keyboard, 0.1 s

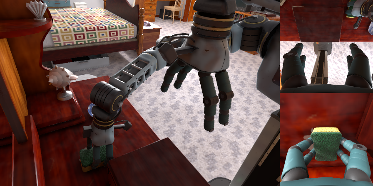R -104 496 376, -17 98 -7, 41 0 -91, 49, tips 19 -32 132, 19 33 131, -19 33 132, -19 -33 132. L 117 211 298, 0 100 0, -48 0 88, 112, tips 19 66 131, 19 -66 131, -19 -66 131, -19 66 131. Camera 519, 3 55 83, 100 -6 0

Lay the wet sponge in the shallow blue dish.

R> a5 w13 x15
